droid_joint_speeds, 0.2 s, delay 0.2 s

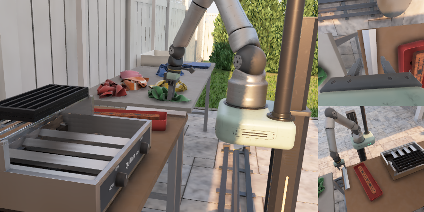R joints 55 34 13 118 -10 25 -35, 381 -310 72, 9 0 -100, 2 100 0, 58. Torso joints 574. Camera 111 1259 441, 20 -95 -26, -98 -21 3

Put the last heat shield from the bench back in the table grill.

[-0.10, 0.09, -0.03, -0.12, -0.01, 0.03, 0.07, 0.48, 0.000]
